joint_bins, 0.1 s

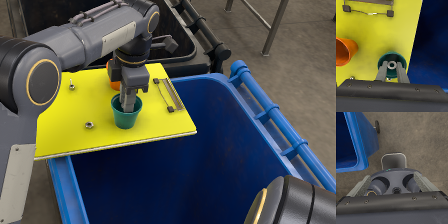R joints -72 21 -26 72 -5 103 46, 309 17 1272, 0 0 -100, 0 -100 0, 110. L joints 38 24 -4 61 -13 81 -41, 404 592 1075, 0 0 -100, 0 -100 0, 23. Torso joints 536. Camera 159 -51 1698, 36 64 -68, 92 -35 15

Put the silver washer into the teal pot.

128 128 128 128 128 128 128 255 128 128 128 129 128 127 128 1 128
